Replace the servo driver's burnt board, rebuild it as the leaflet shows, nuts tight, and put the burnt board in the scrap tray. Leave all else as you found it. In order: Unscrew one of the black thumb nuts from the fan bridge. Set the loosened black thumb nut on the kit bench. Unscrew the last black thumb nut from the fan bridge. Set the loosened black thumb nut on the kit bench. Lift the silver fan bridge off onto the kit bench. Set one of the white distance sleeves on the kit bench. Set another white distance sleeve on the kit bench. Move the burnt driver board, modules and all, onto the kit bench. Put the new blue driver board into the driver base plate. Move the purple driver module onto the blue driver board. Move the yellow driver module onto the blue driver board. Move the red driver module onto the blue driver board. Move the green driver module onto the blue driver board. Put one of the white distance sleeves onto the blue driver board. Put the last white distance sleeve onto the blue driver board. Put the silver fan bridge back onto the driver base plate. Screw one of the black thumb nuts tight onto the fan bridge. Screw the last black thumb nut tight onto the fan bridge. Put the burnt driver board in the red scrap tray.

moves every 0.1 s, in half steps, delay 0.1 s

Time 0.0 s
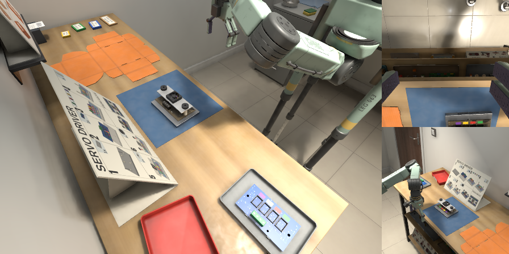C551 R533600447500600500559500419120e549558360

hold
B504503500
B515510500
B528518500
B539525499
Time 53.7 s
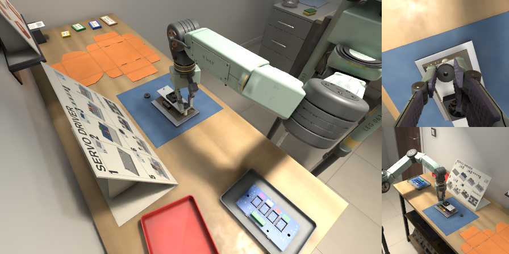C551 R497622374500600499405499469025e556562305

R500500500500584500500
R500502500500602500500
R500500500498606500500
R502500500498610500500
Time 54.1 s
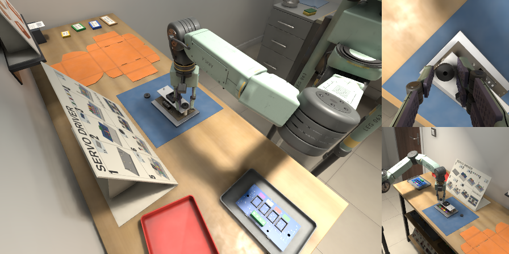C551 R497621374499600500402499521033e555566304

R500500500500608500500e490536496
R500502498500610498500
R500502500498608500500
R500500500498612500500
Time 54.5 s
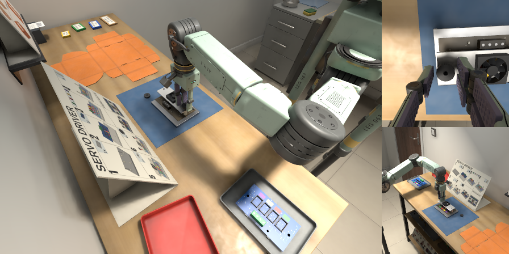C551 R497621373500600500449500586033e553572303

R500500500498608500500
R498500500500606500500e502494500
R500500500500608500500
R500500500500610500500
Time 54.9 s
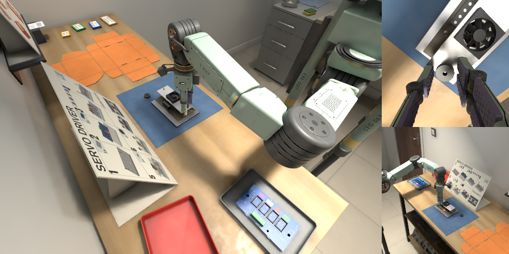C551 R497621373499600499538501592033e552575303

R500500500500610498500e496508502
R500500500498608500500e502486502
R500500500498610500500
R500500500500610500500
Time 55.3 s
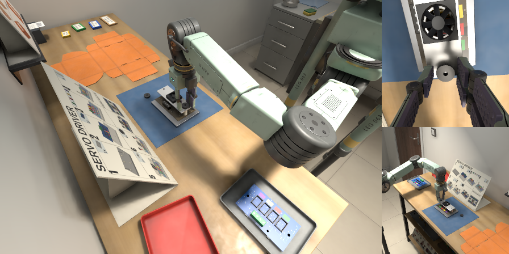C551 R497621374499600499594501534033e552575303

R500500500500608498500e502494500
R500500500498608500500e504486500
R500498500500608500500
R500500502500608498500e498512498
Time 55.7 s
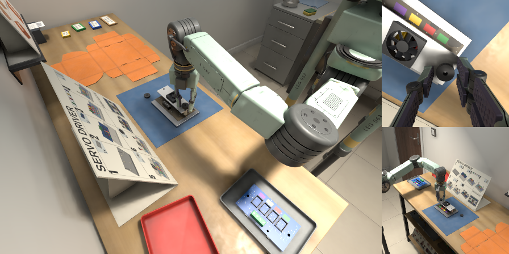C551 R497621374499600499589501454033e552575303

R500502500500608500500e502488502
R500500500498610500500
R500500500498610500500
R500500502500608500500e500500500
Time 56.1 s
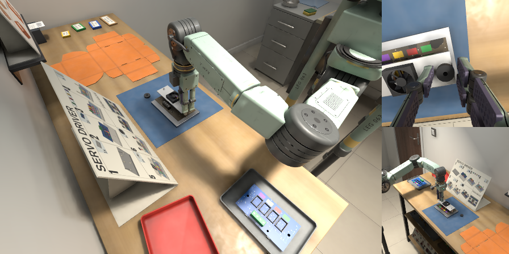C551 R497621374499600499536500407033e552575303

R500500500500608498500e504488500
R502498498498610500500
R500500500500604500500
R500502500500562500500
